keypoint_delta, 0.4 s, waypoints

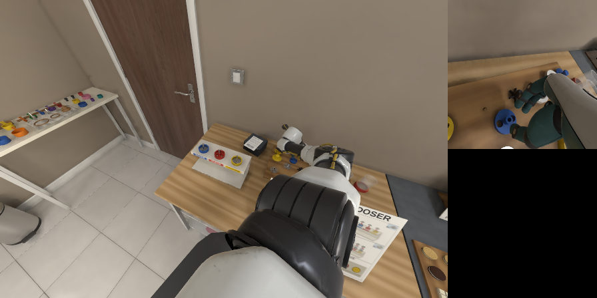R 438 693 588, 0 100 0, 98 0 19, 24, tips 15 27 125, 23 66 126, 6 66 126, -10 40 66, -21 39 59. Base. Head -49 47. Camera 757, 0 73 68, 100 0 0

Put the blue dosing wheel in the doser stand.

R498521502495500499503500501t500500500i500500500m500500500r500500499l500500500 B500500500
